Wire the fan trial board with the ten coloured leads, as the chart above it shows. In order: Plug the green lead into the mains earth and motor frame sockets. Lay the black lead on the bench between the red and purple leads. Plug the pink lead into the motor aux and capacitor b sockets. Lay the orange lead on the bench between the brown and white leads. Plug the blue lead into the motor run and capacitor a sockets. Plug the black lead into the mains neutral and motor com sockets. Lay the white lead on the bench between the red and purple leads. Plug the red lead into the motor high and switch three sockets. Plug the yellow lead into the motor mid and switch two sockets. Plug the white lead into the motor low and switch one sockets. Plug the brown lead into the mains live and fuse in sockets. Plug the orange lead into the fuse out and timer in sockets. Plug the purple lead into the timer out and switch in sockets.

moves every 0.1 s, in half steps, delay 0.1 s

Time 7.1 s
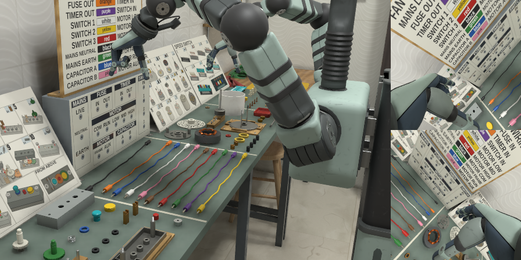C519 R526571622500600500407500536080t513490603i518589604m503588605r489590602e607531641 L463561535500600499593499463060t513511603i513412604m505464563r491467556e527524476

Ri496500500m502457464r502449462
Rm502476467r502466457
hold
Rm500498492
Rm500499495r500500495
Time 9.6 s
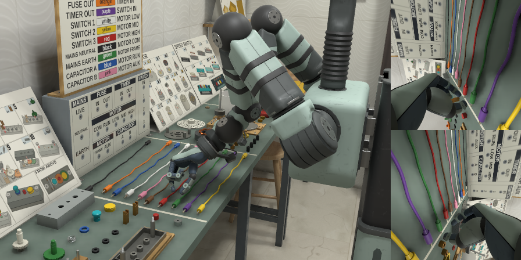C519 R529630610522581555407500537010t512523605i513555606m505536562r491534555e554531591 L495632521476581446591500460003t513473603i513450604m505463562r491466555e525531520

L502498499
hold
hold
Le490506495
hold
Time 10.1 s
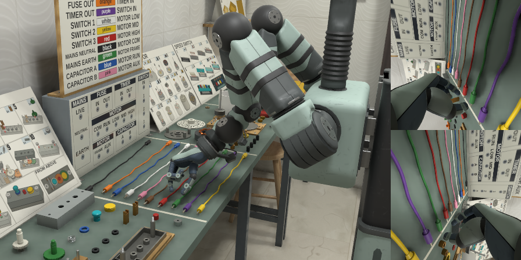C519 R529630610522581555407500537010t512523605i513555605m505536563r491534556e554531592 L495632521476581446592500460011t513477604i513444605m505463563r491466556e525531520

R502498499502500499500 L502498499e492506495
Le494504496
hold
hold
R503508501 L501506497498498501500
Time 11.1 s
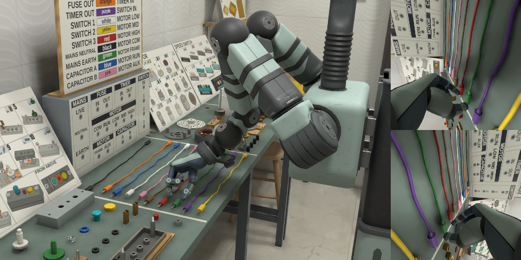C519 R528635611521580556407499536010t512523605i513555605m505536563r491534556e550535589 L495636520477580445593501463011t513477604i513444605m505463563r491466556e524535525

R504514499 L502516499
R502510499 L502510499
R502506499 L504506499
Rt502500500 Lt501498500i500501500
L502504499500500500500t501492498i501508498m500500498r500500498
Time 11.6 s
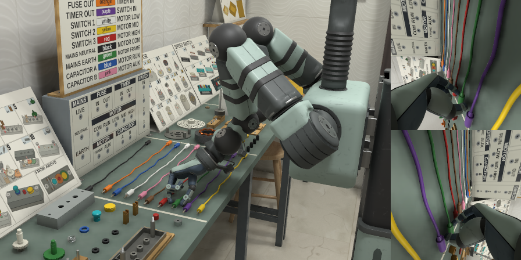C519 R528638611520580557407497536010t511523605i512556605m505536563r491534556e547539587 L495639520477580445593501463011t512477604i513444605m505463563r491466556e523538528

Lt502486496i502514496m500500497
Rt502502500i500499500 Lt503486496i503515496r500500497
R503504501t502505500i501496500 Lt502492498i502510498m500500497
R503502501t502506500i501495500 L504502499t501496499i501506498m500500497r500500498
R503500501t502507500i501494500 L504502499i501507498r500500498
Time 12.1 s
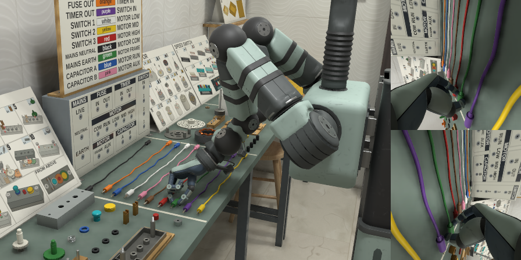C519 R528638611520580557407497536009t511523605i512555605m505536563r491534556e547539587 L494639520477580445593501463001t513469602i513449604m505463559r491466553e523539528

Rt501506500i501493500 Lt500494499m500500497r500500498
Rt501506500i501493500 Lr500500498
Rt501502499
Rt501505498i501493497m500500499r500500499 Li501508498m500500498r500499498
Rt501510496i502488495m500500497r500500497
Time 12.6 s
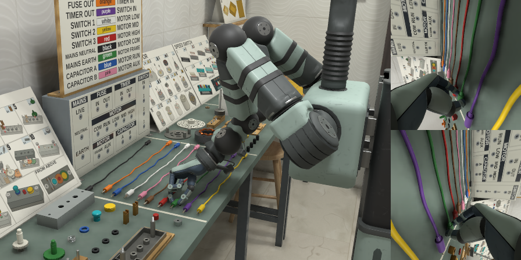C519 R528638611519580557407497536001t512530605i513551607m505536563r491534556e547539588 L494639520477580445593501463001t512469603i513449604m505463555r491466550e523538528

Rt501513495i502486494
R504502499i502487496m500500497 Lt501493498i501509498m500499498r500499498
Rt501512496m500500497r500500498
Rr500500498
Ri502487495m500500497r500500498 Lt502491498i502510497
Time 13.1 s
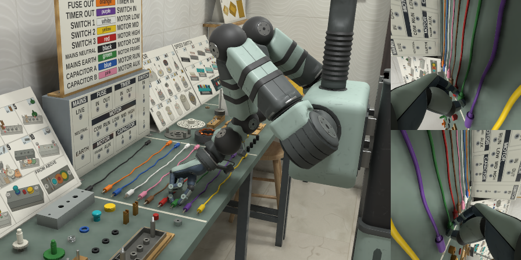C519 R528638611519580557407497536000t512531604i513550606m505537559r491534553e547539588 L494639520477580445593501463001t512470603i513449605m505463553r491464547e523538528

R500486500499498498500 L499488498
R494464500497496499500m500500497r500500498 L494464502500502500500
R477438501499490503500t502509498i502490497 L478436511503510501500t501493498i501507498
R457420500498478505500t501506498i501494498m500500498r500501498 L462416519504522500500t500497499i500504499m500500501
R437424499498466505500m500501499 L446420525504534500500m500500502r500500501
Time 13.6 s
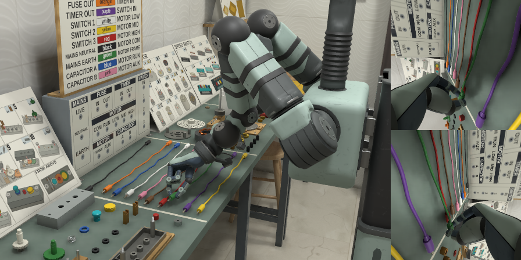C519 R525631611517581557405497532001t512530604i513550606m505537555r491534550e553532591 L492632522475581446592501460001t513470604i514450605m505462552r491464547e525532521

R425442495496458506500m500501500 L434436530507542502500t500496499m500500503r500500502
R420458488494454507500m500500501 L432454530507548502500t500494498i501506498
R425468478494454507500t501507498i501493498r500500501 L443466529508548503500t500493498i501507498m500500501e464522364
R431474465497452508500t501508498i501492498 L454470524508548503500t501492497i501508497m500500499r500500499e468536369
R436478452497452508500t501509497i501491497m500500499r500501500 L466476522508548503500t501491497i501509497m500500498e476546376
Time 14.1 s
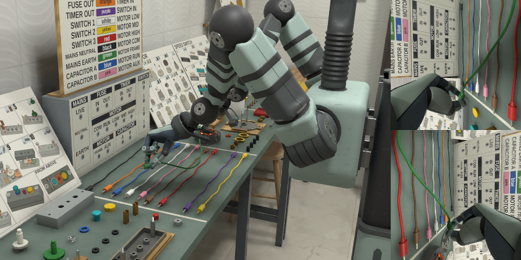C519 R505617609492583555400494496001t512530604i513550606m505537555r491535549e566525610 L475617530458583464570505429002t512470604i513449605m506462555r491464549e521526486

R440482440497452508500t501511497i502489496r500501498 L472480522508550503500t501490497i501510497
R442486433495452508500i502488496m500501498 L478486521508550503500
R439490431495452508500t501512496i502488496 L478490521508548503500
R437496432494452507500e475542535 L477496524507548502500r500499499
R430504437494454507500e465552531 L468500528505550502500
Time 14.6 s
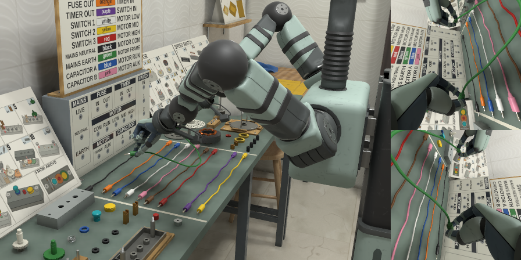C519 R487612592465583543412487454001t512530605i513549606m505538553r491536548e565531621 L467612537446584493533513407001t512470604i513450605m506462553r491464548e517540458

R423514444494454507500t502512496 L458506531508550503500
R414526454494454507500 L448514533508548503500
R410538466496456506500 L438522533508544503500
R408550478496458506500 L430530536506540504500
R407556487496462506500 L426534537505538502500
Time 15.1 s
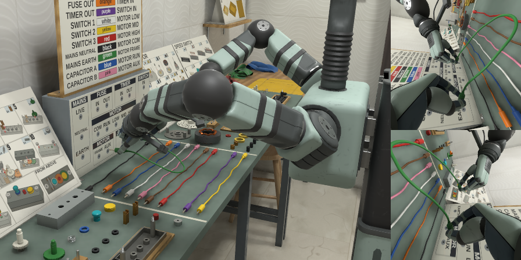C519 R464617578447582521439481423001t512530604i513550606m505538553r491536547e553546625 L454615546448583522490520402001t512470604i513450605m506462553r491463547e510553456

R422556494496468506500 L436536533505532502500
R441550497497474503500 L451534523505524502500
R465536499499482503500 L469526514504516500500
R483524500499488503500 L484518508503510501500
R494514502t502511497i502489496m500500499r500500499 L495510504501506502500t502491497i502509497m500500499
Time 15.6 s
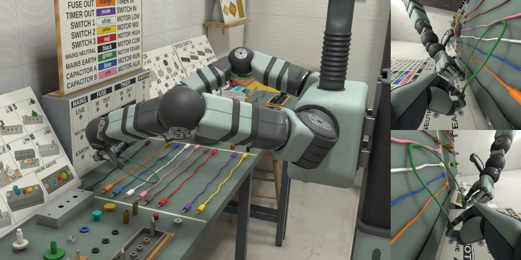C519 R444630575441581504462477410001t512530604i513550606m505538553r491536547e541566620 L438624554455581539465524410001t512470604i513450605m506462553r491463547e499564470

Rt501507498i501492498 Lt502494498i501505498
R503500501t501506498i501494498m500499501r500500501 Lt501496499i500503499m500500501r500501501
Rm500499502 Li500503499m500500502r500501502
Rm500499503r500499502 Lm500500503
Rr500499502 Lt501496499r500501502
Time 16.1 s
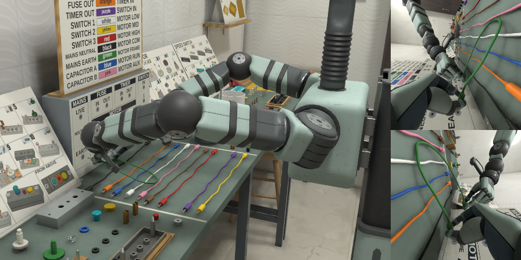C519 R443632575440580502465476409001t512529605i513550606m505537554r491536548e540569620 L437626555456580540462524411002t512470604i513449605m506463554r491464548e498566472

L503498501
L503498503
hold
hold
R498496501501500502500 L497496503499500498500
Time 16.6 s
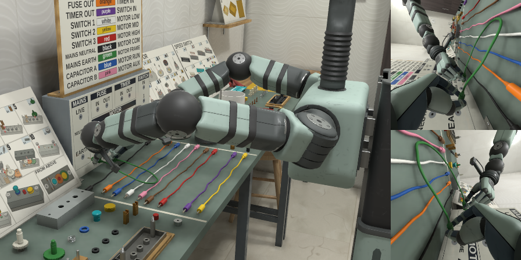C519 R443632575441580502465476409001t512530604i513550606m505537556r491535550e540569619 L437626555456580540462524411002t512470604i513449605m506463555r491465549e498566472

R493496503501502504500 L492496507500498494500
R491498504500504504500 L490498508500498494500
R493498505500504504500 L492498507500500494500
R493496505 L491496505
R493496505501500502500 L493496505
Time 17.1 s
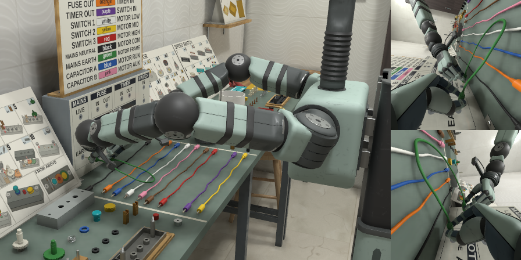C519 R441632576438579504464475410001t512530604i513550606m505537556r491535550e539570619 L435626557460582540464526410002t513470604i513449605m506463555r491465549e497567475

R495498504 L495498504
R497498503 L495498504
R499498503
hold
hold
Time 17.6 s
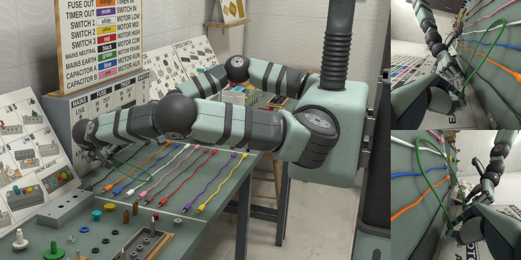C519 R439631577438578504464476410001t512529604i513550606m505537556r491535550e538571618 L433626557460582540464526410002t513470604i513449605m506463555r491465549e496569477

hold
hold
Lt499496499
R505498502
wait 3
R501500502501504502500t502510497i501491497 L503500501499498503500t500492497i501507498
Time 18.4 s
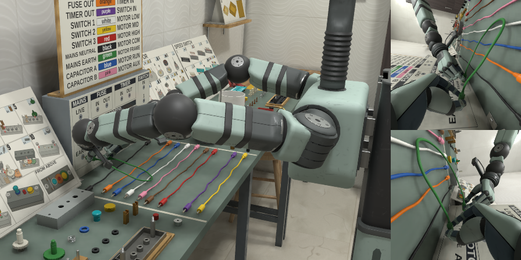C519 R439631577438578504464476410001t512529604i513550606m505537556r491535550e538571618 L433626557460582540464526410002t512470604i513449605m506463555r491465549e496569477

R498500501501506502500t502511497i501490497m500501499r500501499 L501500502500498504500t500491497i501508498m500500499r500499499
R499498503501504502500m500501498r500501498 L498498501t500491497i501509497m500500498r500499498
R498498505 L496498501
R496498506t501510497i502489496m500500498 L495498504t500491497i502511497
R493500505t501512496i502487495r500500499 L496500506t501488496i502512496m500500499
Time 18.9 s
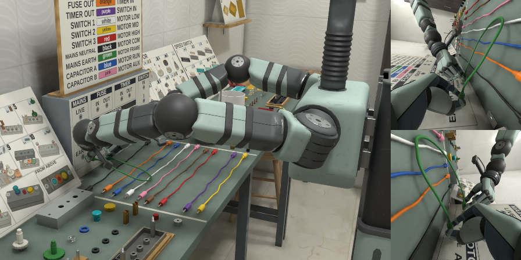C519 R438631577437578506462476411001t513530604i513550606m505538554r491536548e538571617 L432626557458582539464525410001t512469604i513449605m506462554r491464548e496569477

R494500507t501514495i503485494 L495500504t501486495i503514495
R494498507t501517494i503484494 L493500505t501484494i503516494r500500499
R494498507t501519493i503482493 L493500505t501482493i503518493
R494500507t501521491i503480491 L493500505t501480491i502519491
Rt501521491i503479491
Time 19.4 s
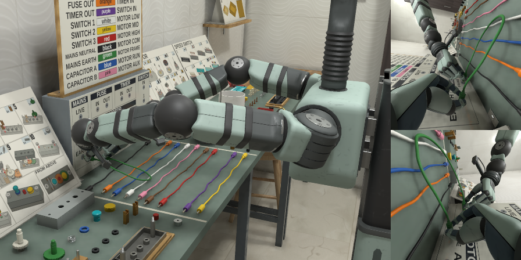C519 R437631577437578506462476411001t514530605i514549606m506538553r491536547e538572617 L431626558458582539464525410000t513469604i517450605m506462553r491464547e495570479

hold
R498498505 Lt501481492
hold
Rt502524489i505475488 Lt502478490i505523490
R498498507t503529485i506471484 L494500500t503473486i506528486
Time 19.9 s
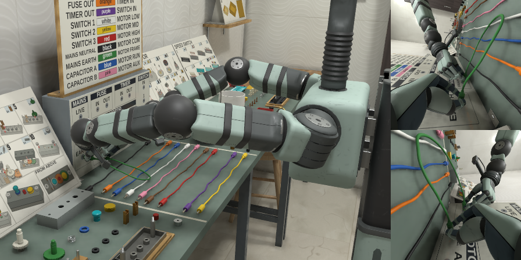C519 R437631577437578505462476411000t513531604i513550605m506537553r491536547e537572616 L431626558458582539464525410000t513469604i513450605m506463553r491464547e495570479

R499498509t503530484i506470483 L489498500500500500500t503472485i506528485
L487498501i506529484
L486500501
L484500502
L482498503
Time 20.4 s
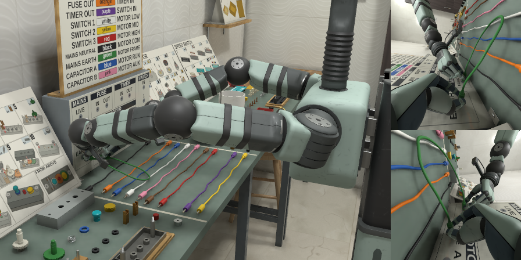C519 R437631578437578505462476411000t513532604i514550606m506537553r491536547e538572617 L430626558459582540463525410000t514468603i514450605m506463553r491464547e495571480

L480498504
L482500503
hold
R496500506
R493500509 L490500502
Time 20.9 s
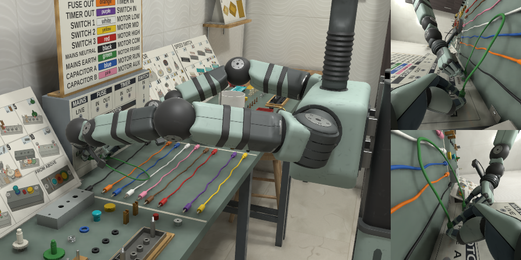C519 R437631578437578506462476411000t512532604i514550606m506537553r491536547e537573616 L429626559459582540463525411000t515468603i514450605m506463553r491464547e494572482

R489500511 L494500502
R484500513 L499500503t499473486
R482498515 L501500502
R483498517
R484498519 L499500503
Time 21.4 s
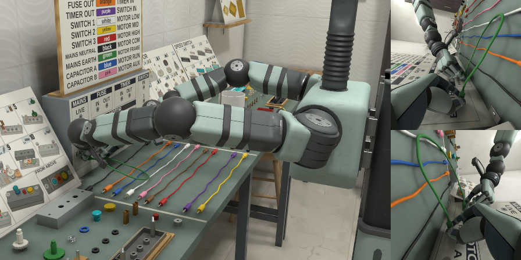C519 R436631578438578505462476411000t514532604i514550606m506537553r491536547e537574615 L429626559458582540464525410000t513468603i514450605m506463553r491464547e495572481

hold
hold
R496498512t501523490i504476488 L499500503t501479490i504523489
R504498509t500508497i501491497 L501500502t500492497i501508497
R504498509t500499500i501500500 Lt500501500i500499500
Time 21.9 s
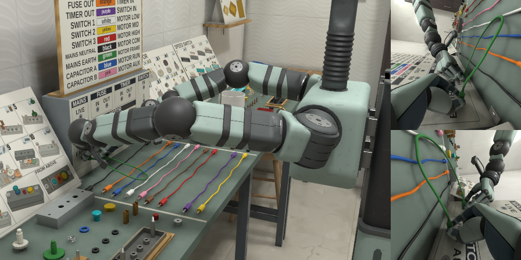C519 R435631578438578505463476411000t514532604i514550606m506537553r491536547e537574615 L429626559458582540464525410000t513468603i513450605m506463553r491464547e495571481

R504494509i501500500 L503496501
R515476505500504500500t501499500i500500499 L514478497500498500500t500501500
R531454503502506499500t500499500e519454522 L526460490500494500500t500501500i500500499
R556428506501516497500t500496500i499501499 L548442479496482501500t500502500i500498500e526442445
R575416512502526495500t499493500i499505500m500499504r500499504 L559438471494468500500t499506500i499496500m500502503r500501503e540430433
